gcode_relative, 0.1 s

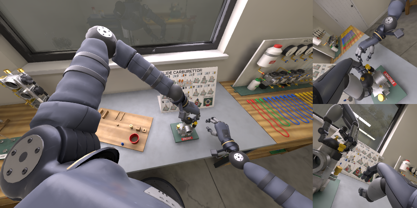R 566 -48 73, 50 51 -70, 63 34 70, 23, tips 15 28 124, 24 66 125, 6 66 126, -10 40 66, -21 39 60. L 485 63 138, 0 0 -100, -58 81 0, 39, tips 16 -19 124, 23 -73 126, 6 -73 125, -10 -42 56, -22 -42 51. Base. Head 32 48. Camera 116 42 632, 56 36 -74, 54 -84 0

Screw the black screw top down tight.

T2 G91 G1 X0.1 Y-0.3 Z-0.5 A0.0 B0.0 C5.2 S26.0
T2 M100 (thumb) 0.4 5.6 1.0
T2 M100 (index) 0.1 -2.9 0.5
T2 M100 (middle) 0.0 -3.0 0.5
